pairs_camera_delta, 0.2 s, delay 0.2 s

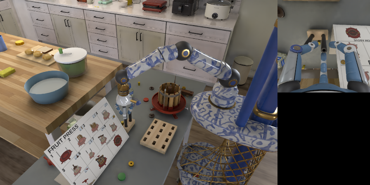R -79 123 1134, 1 80 60, -84 33 -43, 34, tips 0 -25 147, 21 12 146, -22 12 147. Base. Camera 1703, -1 -79 -61

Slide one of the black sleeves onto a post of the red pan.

position x=+0 y=+0 z=+0 grip=-14 thumb thumb_x=+0 thumb_y=+8 thumb_z=+0 index index_x=-6 index_y=-4 index_z=+0 middle middle_x=+7 middle_y=-4 middle_z=+0 | base forward=+0 left=+0 turn_left=+0.0
